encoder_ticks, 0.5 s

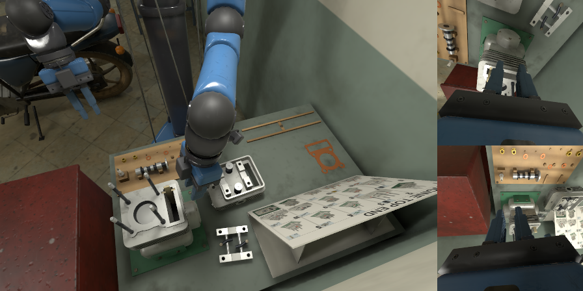R joints 5 -21 138 11 -95 -25, 367 -197 275, 39 16 -91, -38 92 0, 21. L joints -13 25 78 11 -94 -57, 599 49 228, 12 -22 -97, 95 31 5, 27. Torso joints 822. Base. Camera 803 72 714, -54 9 -84, 15 99 1
2107,1803,3623,2179,972,1769,21,1894,2335,2939,2168,984,1401,27,822,0,0,2048

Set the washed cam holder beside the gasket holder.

2108,1803,3623,2179,972,1768,21,1947,2495,2647,2144,1025,1131,27,822,0,0,2048
